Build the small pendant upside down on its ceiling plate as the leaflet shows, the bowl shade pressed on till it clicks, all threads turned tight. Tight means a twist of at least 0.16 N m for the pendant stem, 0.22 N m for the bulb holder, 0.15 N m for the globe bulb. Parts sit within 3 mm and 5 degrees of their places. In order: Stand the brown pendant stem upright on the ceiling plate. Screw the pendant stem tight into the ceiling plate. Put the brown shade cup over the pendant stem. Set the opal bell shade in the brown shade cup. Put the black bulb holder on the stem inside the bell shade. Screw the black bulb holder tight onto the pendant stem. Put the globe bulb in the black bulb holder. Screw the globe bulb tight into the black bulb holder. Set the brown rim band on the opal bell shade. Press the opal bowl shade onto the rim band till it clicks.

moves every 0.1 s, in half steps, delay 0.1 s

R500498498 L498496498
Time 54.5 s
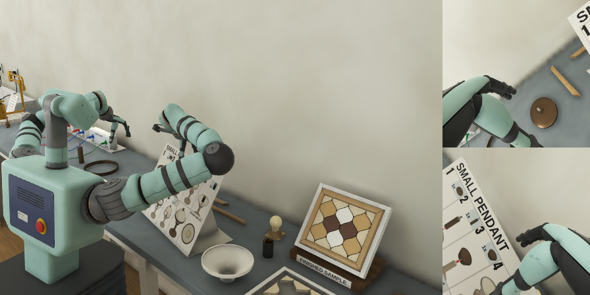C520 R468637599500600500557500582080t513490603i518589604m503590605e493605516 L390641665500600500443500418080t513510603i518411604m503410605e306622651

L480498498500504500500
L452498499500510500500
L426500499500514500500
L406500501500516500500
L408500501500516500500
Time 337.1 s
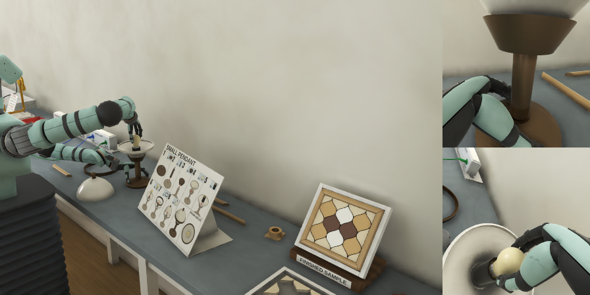C520 R398654699500600500526500596041t513512605i518567606m503565606e397597604 L399703699559564450430509430080t514509602i518411604m503410605e285674723

R500498500500506500500t501508499i500495499m500497499
R498498500500512500500t501520496i500488498m500493498
R498498500500526500500t502526493i499484496m500490497
R498498502500548500500t502522494i499486497m500491497
R500498502498576500500t502520495i499486497m500489497
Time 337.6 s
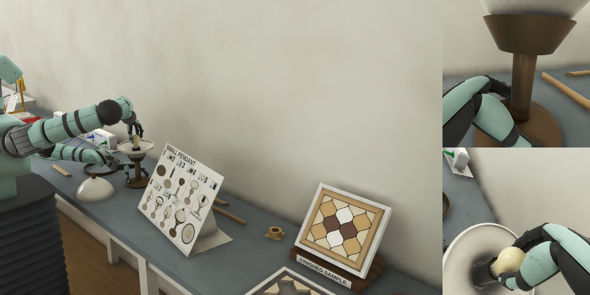C520 R399654699500600500542500591035t512516604i518563605m503564605e397596605 L399703699558564450430509430080t514509602i518411604m503410605e285674723

R500498502498598500500t502517496i499488498m500491498
R500498502500608498500
R500496502500610498500t501516497i500490498m501493499 Lm497513502
R500496500500610498500t501514498i500492499m501494499
R500498500500610498500t501512498i500493499
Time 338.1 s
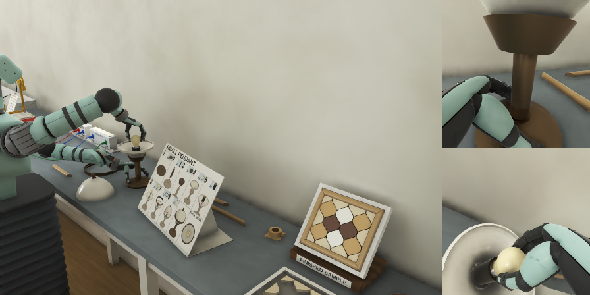C520 R399654699500600500598500518036t513515604i518563605m503563605e392590622 L399703699559564450430509430080t514509602i518411604m503410605e285674723

R500498500498610500500t501510499i499495499m500495499
R500498500498608500500t501509499
R500498498500608500500t501509499i499496499m500496499
R500498498500608500500
R498498498498610500500t501511498i500495499m500495499 Lm497513501
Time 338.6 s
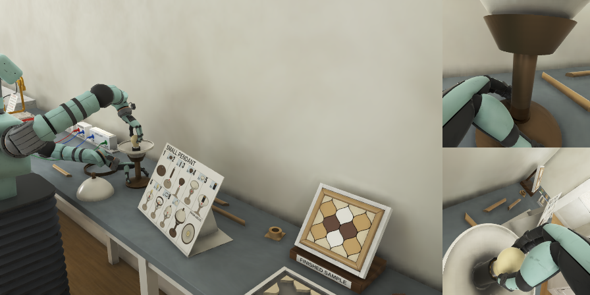C520 R399654699500600500564500423037t512514605i518563605m503563606e381591644 L399703699559564450430510430080t514509602i518411604m504410606e285674723

R498498498500602500500t501512498i500494499
R498496500500560498500t501513498i500493499m500494499
R498496500500518500500t501513498i499492499
Rm501493498 Lt492495501m496512501
Rt500512498
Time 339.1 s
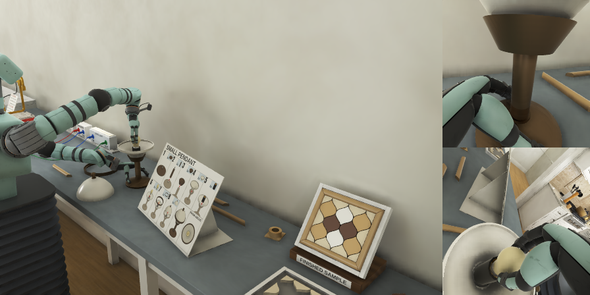C520 R399654699500600500509500400036t513515604i518564605m503564606e374597655 L399703699559564450430509430080t514510602i518411604m504411605e285674723

Rt500511498
Ri500492499m500494498
Rt500510498
Rt500509499i500494499m500495499
Rt500504500i500497500m500498500 Lt492495500
R500498498500494500500t500499500i499500500m501500500
R500498498500486500500t500499500i500501500m500501500
R498498500500476500500t500498500i500502500m500502500e509500493
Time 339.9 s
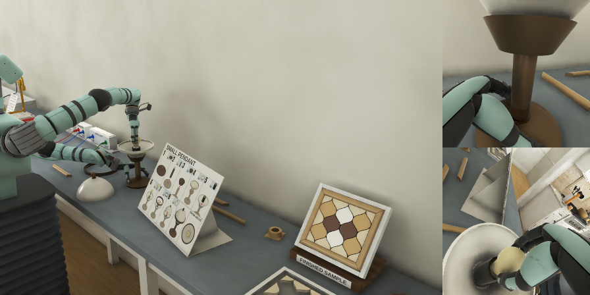C520 R399654699500600500512500401038t513513605i518565606m503564606e374597654 L399703699558564450429509430080t514509603i518411604m503410605e285674723

R500498500500442500500t500498500i500502500m500503500 Lt493496500m497512501
R502498500500406500500t500496500i500504500m500505500
R500496500500390500500
R498496498500388500500
R498498498500388502500e541482428
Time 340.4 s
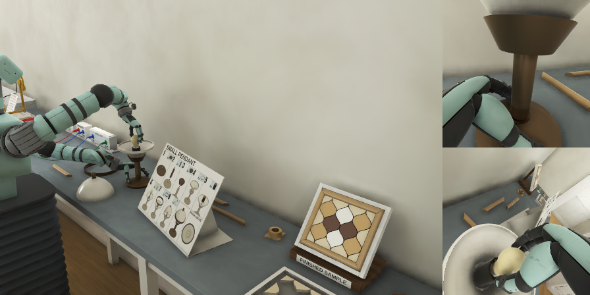C520 R399654699501600499577499437047t513510605i518569606m503570606e380591645 L399703699558564450429509430080t514509603i518411604m503410605e285674723

R496498500500386502500m500500499
R498498500500386500500
R498500498500388502500
R498500498500388502500e543530405
R498498498500386502500
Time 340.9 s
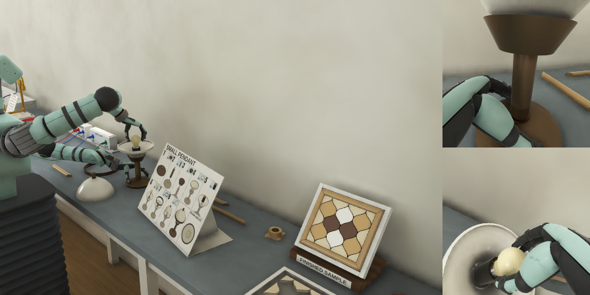C520 R398654700500600499591500541048t513509605i518570606m503570605e391589622 L399703699558564450429509430080t514509603i518411604m503410605e285674723

R500500496498386502500
R502500498500390502500
R504498502502428502500
R502498502502474502500 Lt493496500
hold
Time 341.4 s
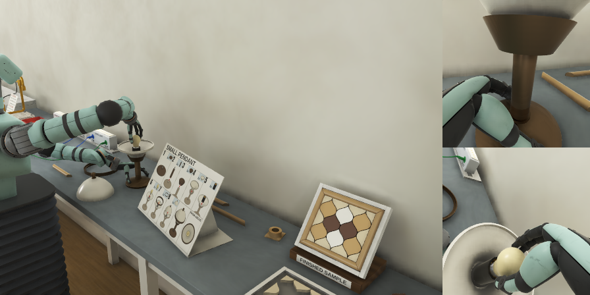C520 R399654699501600500527500596048t513509605i518570606m503570605e397597605 L399703699558564450429509430080t514509602i518411604m503410605e285673723

R500500500500500502500
hold
hold
Lt494496500
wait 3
Rt500504500i500497500m500496500
Rt500505500i500496500m500495500
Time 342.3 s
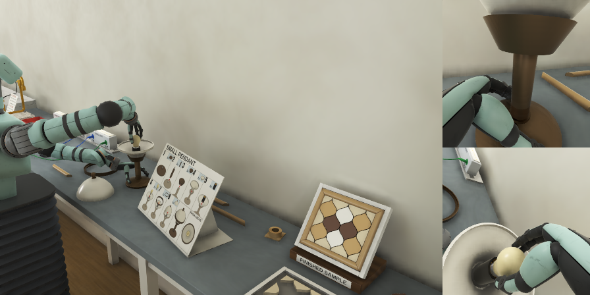C520 R399654699500600500526500596048t513509605i518570606m503570605e397597604 L399703699558564450429509430080t514509602i518411604m504410605e285673723

Ri500496500
R498496500500502500500t499504500i500495500m500495500
R498496500500506500500t500504500i500497500m500499500
R498498502500512500500t501519496i499488498m500495499
R498498502500528500500t503533489i499479494m500490497 Lm496511501
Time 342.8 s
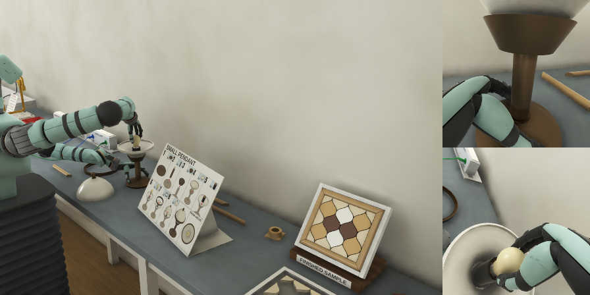C520 R399654699500600500528500596039t513513605i518565606m503565605e397597604 L399703699558564450429509430080t514509602i518411604m504410605e285673723

R500498500498548500500t504536487i499478493m500488496
R500498502498574500500t503530491i499480495m501488497
R500496502500598498500t502522495i499486497m501491498
R500496502500608498500t501515497i500490498m501494499
R500496502500610498500t501513497i500491498m500495499
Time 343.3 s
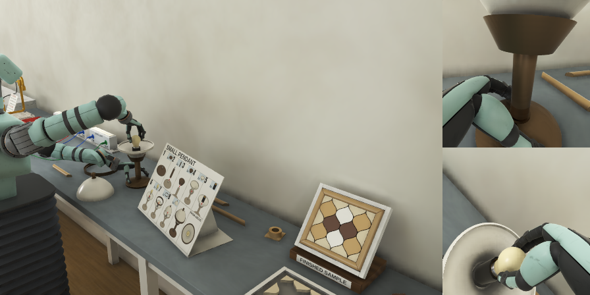C520 R399654699500600500576500565035t513516605i518563605m503564605e395592613 L399703699558564450429509430080t514509602i518411604m503410605e285673723

R500496500500610498500t501511498i500493499
R502498500500610500500t500509498i499495499m500496499
R500498500500610500500t501509499
R500496498498608498500t501512498i499493499m500495499
R500496498498608500500t501516497i499491498m500494499
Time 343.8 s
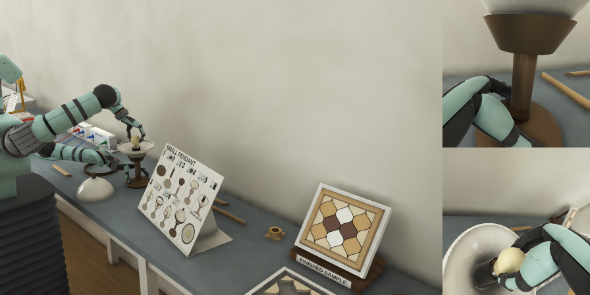C520 R399654700500600500594500465037t513514604i518563605m503564605e385589636 L399703699558564450429509430080t514509602i518411604m503410605e285674723

R500498498500608500500t502518496i500489498
R500498498500608498500
R498496498500600500500m501493498
R498496498500560500500t501516497i499490498
hold
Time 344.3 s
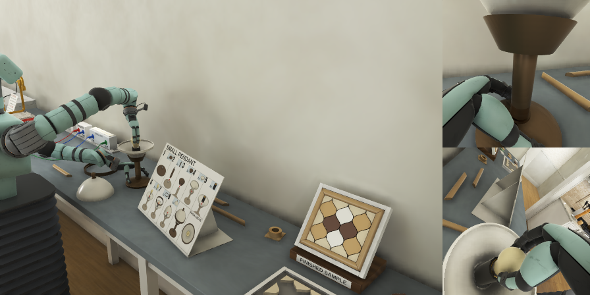C520 R399655699500600500518500402036t513515604i519563605m503564605e375597654 L399703699558564450429509430080t514509602i518411604m503410605e285674723

R498496498500502500500t501514497i499491498m500494498
Rt501514498m500494499
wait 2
Rt500515497
hold
Rt500511498i499492499m500495499
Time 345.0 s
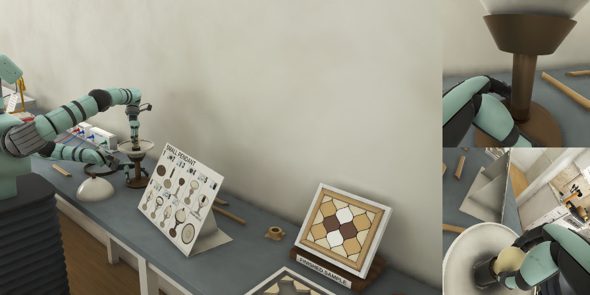C520 R399655699500600500509500400036t514515605i519564605m504564605e374598655 L399703699558564450429509430080t514509602i518411604m503410605e285674723

R500496498500496500500t500505500i499497500m500498500
R500496498500494500500t500499500i500501500m500501500
R498496500500486500500t500499500m500501500
R498496500500474500500t500498500i500502500m500502500
R500498498500442500500t500498500i500502500m500502500e521486474
R500498498500408500500t500495500i500504500m500504500
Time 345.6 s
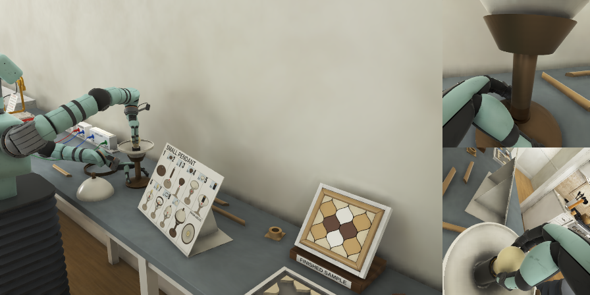C520 R399654699500600499520499402040t514513605i519566605m503566606e375596654 L399703699558564450429509430080t514509602i518411604m503410605e285674723

R500498500500390500500t499496500
R500498500500386500500i500502500 Lm497511502
R498498500500386502500i499500500
R498498500500388502500
R498498500500388502500
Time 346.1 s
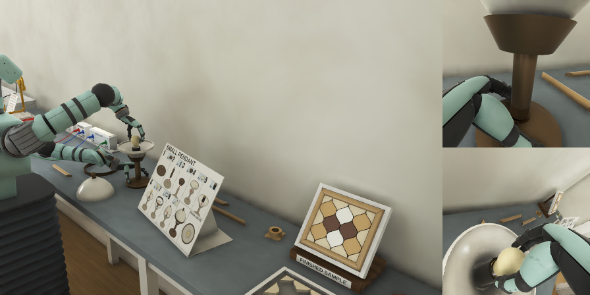C520 R399654700500600499594499466048t513509605i518570605m503570606e384588637 L399703699559564450429510430080t514509602i518411604m504410605e285674723

R498498498500386502500e545518407
R500498498500386502500 Lm496511501
R500500498500388502500
R500500498500388502500 Lt493496500
R500500498500390502500
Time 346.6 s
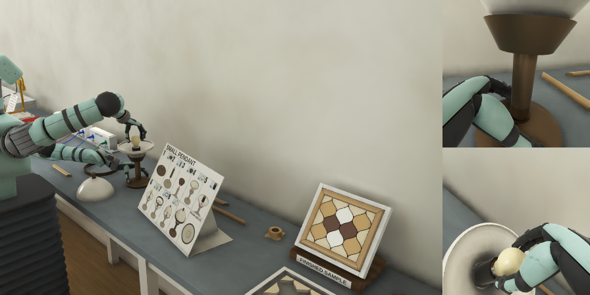C520 R398654699501600499573500568048t513509605i518569605m503570606e395592612 L399703699559564450430510430080t514509602i518411604m503410605e285674723

R502496500502426502500
hold
R502500502500496502500
hold
hold
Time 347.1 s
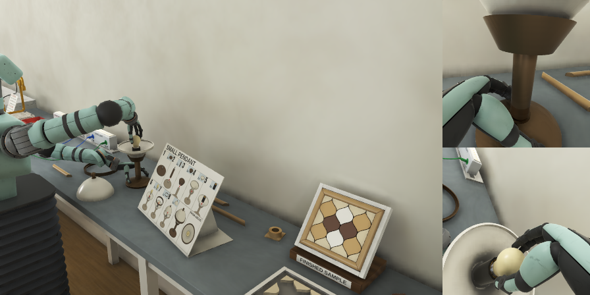C520 R398654699501600500526500597048t513509605i518569605m503570606e397597604 L399703699559564450429510430080t514509602i518411604m503410605e285674723

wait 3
Rt499501500i500499500m500498500
R500498498500502500500t499504500i500495500m500494500
hold
R498498500500502500500t500505500i500495500m500494500
R498498500500504500500t500504500i500496500
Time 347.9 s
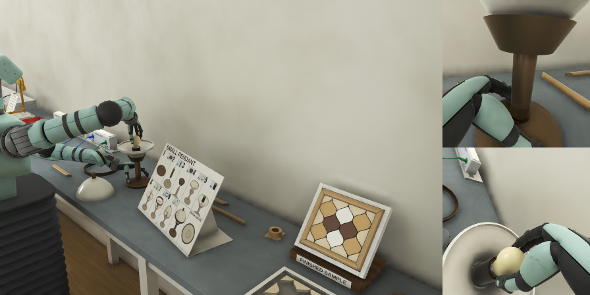C520 R399654699500600500527500596042t512511605i518566605m503566606e397597604 L399703699559564450429510430080t514509602i518411604m503410605e285674723

R498498500500510500500t501506499i500496499m500497499
R500498500500528500500t502521495i500486497m500492497 Lm497511501
R500498500500548500500t504534489i499478494m500487496
R498498502498574500500t503532489
R498498502498598500500t503528492i499480495
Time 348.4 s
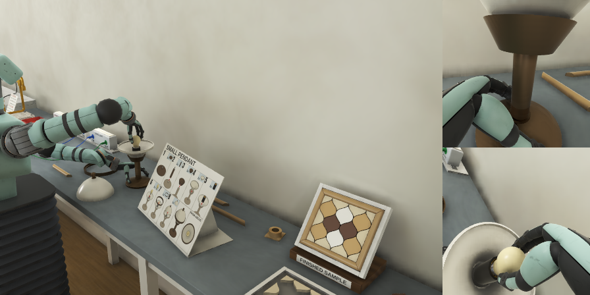C520 R399655699500600500547500588035t513515604i518563605m503563605e397595606 L399703699559564450429510430080t514509602i518411604m503410605e285674723

R500496502500608498500t502523494i500484497m501490498
R500496502500610498500t501517496i500487497m501492498
R500496502500610498500t501513498i500491499m501494499
R500496500500610498500t501509499i499493499m500495499
R500498500500610500500t501508499i499495499m500496499
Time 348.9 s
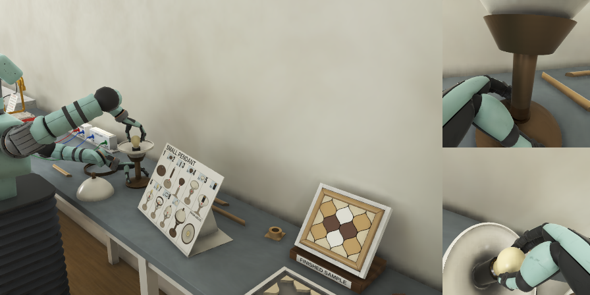C520 R399655699500600500600500508036t512514604i518563605m503563605e389589627 L399703699558564450429509430080t514509602i518411604m503410605e285674723

R500498500498610500500t502506499i499497499m500497499
R500498498498610500500t502505499
R500498498500610500500t502508499
R498498498500608500500t502513498i500493499m501495499
R498498498500600500500t503519496i500489498m501493498
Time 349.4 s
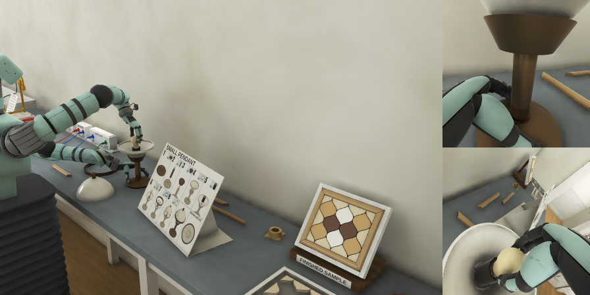C520 R399655699500600500555500416037t512513604i518563605m503563605e378592648 L399703699558564450429509430080t514509602i518411604m504410605e285674723

R498496500500560500500t503521496i499487498m500492498
R498496500500520500500t503520496m500492498
Rt502517497i499488498
Rt502514497i499489498m501493498
Rt501512498i500491498m501494498
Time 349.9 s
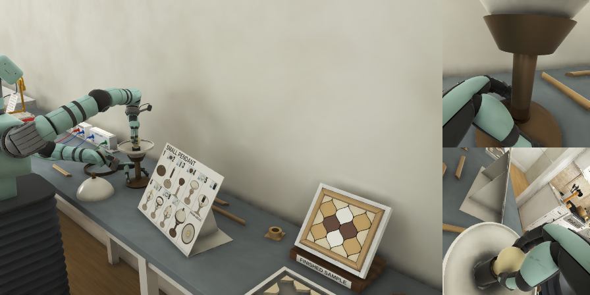C520 R399655699500600500509500400036t513515604i518563605m503563606e374598655 L399703699558564450429509430080t514509602i518411604m504410605e285674723

Rt501510499i500492499m500495499
Rt500509499i500493499
Ri499493499
Rt500509499
Rt500508499
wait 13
R500496500500498500500i500494499
R500496500500494500500t500503500i500497500m500498500
R498496500500486500500t500499500i500501500m500501500 Lm496512501
R498498500500472500500t500499500
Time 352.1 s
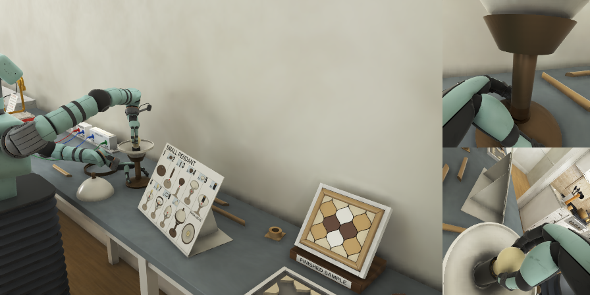C520 R399655699500600500512500401037t513514605i518564606m503564606e374598655 L399703699558564450429509430080t514509602i518411604m504410605e285674723

R500498498500436500500t500498500i500501500m500502500e519478472
R500496500500402500500t500497500i500502500m500502500
R500496500500388500500t500496500i500504500m500504500e536470442
R498498498500386500500m500504500
R498498500500386502500
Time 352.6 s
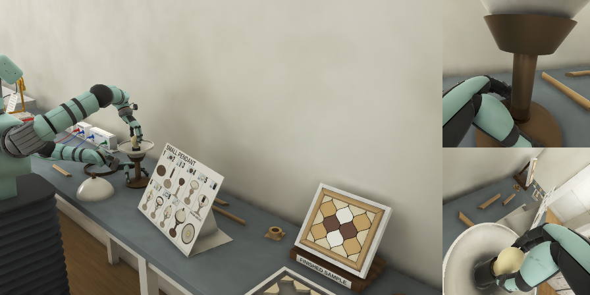C520 R399655699501600499573499432044t513511605i518567606m503567606e380591644 L399703699559564450429509430080t514509602i518411604m503410605e285674723

R498500500500388502500
R498500498500388502500
R498498498500388502500e545520407
R498498498500386502500
R500500498500386502500m501500500
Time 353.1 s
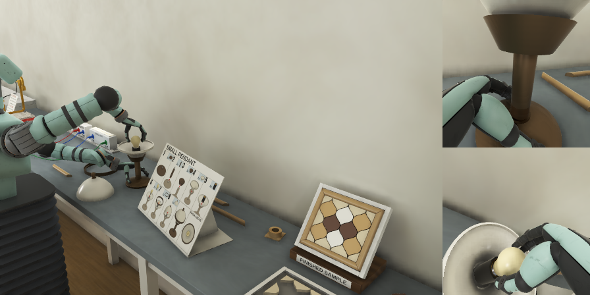C520 R399655700500600499594500535048t513509605i518569606m503570606e392589621 L399703699558564450429509430080t514509602i518411604m503410605e285674723

R500500498500388502500
R500498498500396502500
R502498500502436502500
R502498502502478502500m500500499
hold
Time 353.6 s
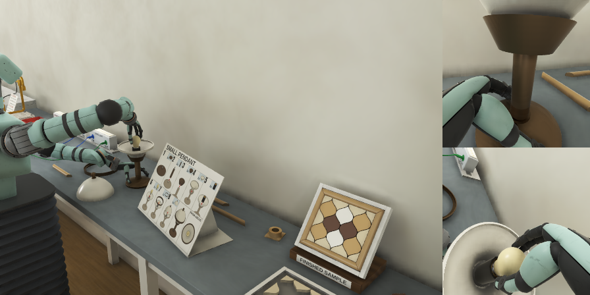C520 R398655699501600500527500596048t513509605i518569606m504570606e397596604 L399703699558564450429509430080t514509602i518411604m503410605e285673723

hold
hold
hold
hold
Lm497512502
hold
Lt492496500
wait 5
Lm497511501
hold
hold
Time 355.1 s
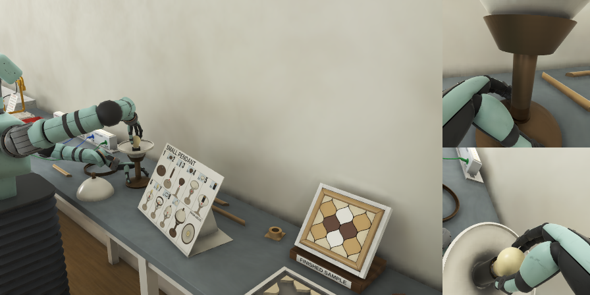C520 R398655699500600500526500597048t513509605i518569606m504570605e397597604 L399703699559564450430509430080t514509602i518411604m504410605e285674723

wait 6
Rt500505500i500496500m500495500
R500500500500502500500t500510500i500490500m500490500
Rt500509499i500494499m500497500
Rt499500500i500499500m500499500
R498498500500504500500t501514497i500491498m500496499
R498498500500512500500t502528492i499480495m500489497 Lm496511501
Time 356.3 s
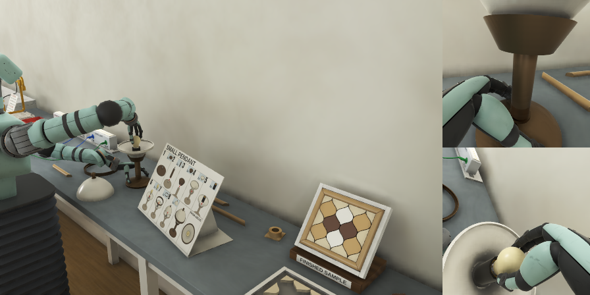C520 R399655699500600500527500596039t513513605i518565605m504565605e397597604 L399703699559564450430509430080t514509602i518411604m504410605e285674723

R500498502500528500500t504540484i499472491m500485495
R500496502500546500500
R500496502498574500500t505539484i499472491m501485496
R500496502498596500500i499473491
R500496502500604498500t504536486i499475492m501486496
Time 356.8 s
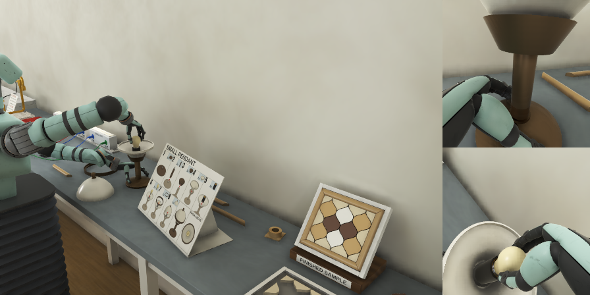C520 R399655699499600499568501573034t513516604i518562605m503563605e396594609 L399703699559564450430509430080t514509602i518411604m503410605e285673723

R500496502500606498500t503532489i499478494m500488497
R500496502500606498500t503527491i498481495m500490497
R500496500500608498500t502524494i498484496m500492498
R500494500500608500500t502521495i498486497
R500494500500600500500t502519495i499487497m500493498
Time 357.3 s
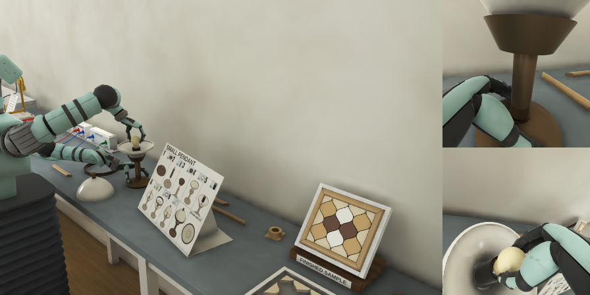C520 R399655699500600500598500479035t513515604i518562605m503563605e387589631 L399703699559564450430509430080t514509602i518411604m503410605e285673723

R500494498498568500500t502519496i499488497
R498494498498538500500t504520495i499487497
R498494498500526500500t506526493i499483495m500490497
R498494498500522500500t507529492i499481495m500489497
R498494498500522500500t507531490i499480494m500488496
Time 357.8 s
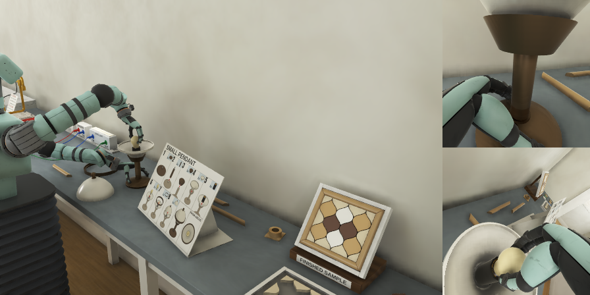C520 R399655699500600500575500434035t510515604i518562605m503563605e381590644 L399703699558564450429509430080t514510602i518411604m503411605e285674723

R498494498500524500500
R498494498500524500500t508531490 Lm496510501
R498494498500522500500t508530491
R498494498500522500500
R498494498500524500500t509528492i498482495m500489497
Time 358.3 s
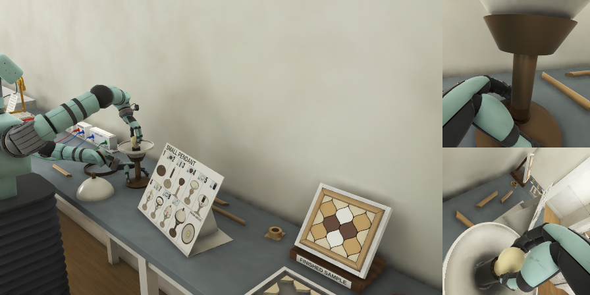C520 R399655699500600499560499420035t510515604i519562605m503563605e379592647 L399703699558564450429509430080t514510602i518411604m503411605e285674723

R498494498500524500500t509526493i498484496m500490497
R498494498500524500500t510524493i498485496
R496494498500524500500t511523494m500490497
R496492496502526500500i498487497
R496492496502526500500 Lt493495500
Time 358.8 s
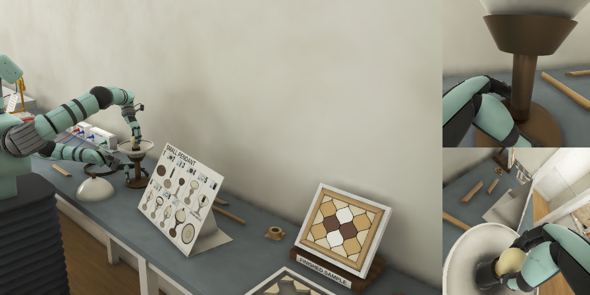C520 R400655699501600499541499409034t509516604i519561605m503564605e377594650 L399703699558564449429509430080t514510602i518411604m503411605e285673723

R496494498500524500500t512523494i497486496
R496494498500526500500 Lm496509501
R498492498500526502500
R496492498500524502500
R494494499500522500500t502520495m501489497
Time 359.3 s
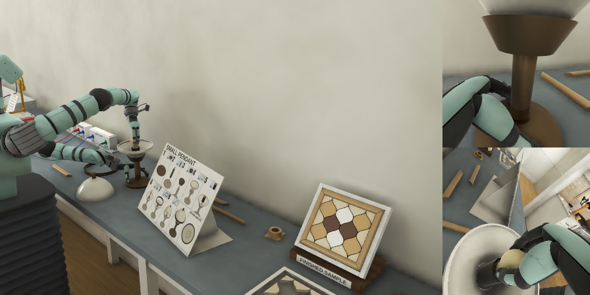C520 R400655699500600500520500402030t519519604i518560605m503564605e375596653 L399703699558564449429509430080t513510602i518411604m504411605e285673723

R494494499500514500500t498516496i499489497
Rt496513497i499490498
R494494501500502500500 Lt494495500
Rt496512497i499493498m500491497
Rt495511497i499494498 Lm495508501
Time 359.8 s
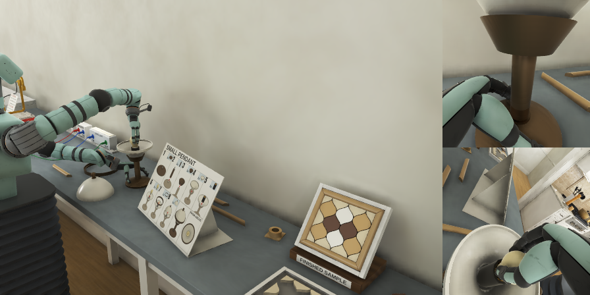C520 R400655699501600500512500401028t519520604i518558605m503563605e375598654 L399703699558564450429510430080t514510602i518411604m504411605e285673723

Rt495509498i499495499m501492498
Rt495508498i499496499
Rt495509498i499495499
Rt494510498
Lm495508502
hold
Rt493511497
hold
Rt496505499i500497500m500496499
Rt501500500i501500500m500499500
Rt500499500i500501500m500501500
Rt500498500i499502500m500501500
Rt498498500i499501500m500502500
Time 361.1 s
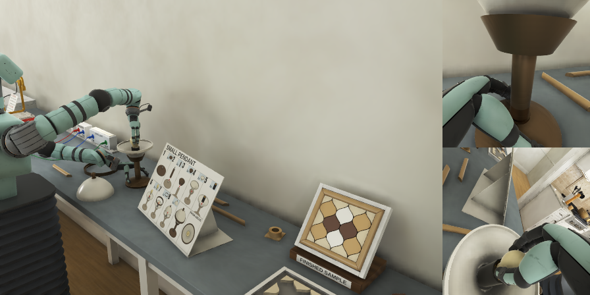C520 R400655699501600500511500401032t520518604i519560605m504565606e374598655 L399703699558564450429509430080t514510602i518411604m503410605e285674723

Rt498498500i499501500m500502500 Lm496509501
Rt495492500i499507499m500507499
Rt493492499i499508499
Rt493493500i499507499m500503500
Rt497498500i500503500m500498500
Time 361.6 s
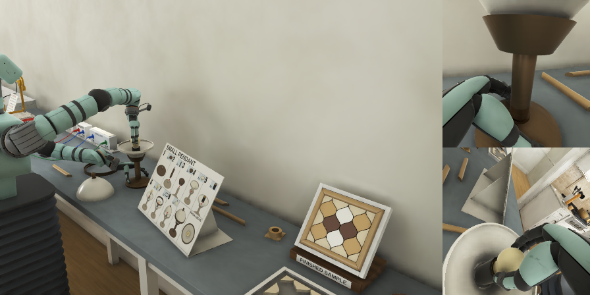C520 R399655699500600500511500401046t516510604i518568605m504571605e374597655 L399703699558564450429509430080t514509602i518411604m503410605e285674723

R500494498500488500500i500499500
R500482498500466500500
R500472498500452500500t500501500 Lm497510501
R500470498500448500500e511470473
R500472498500448500500
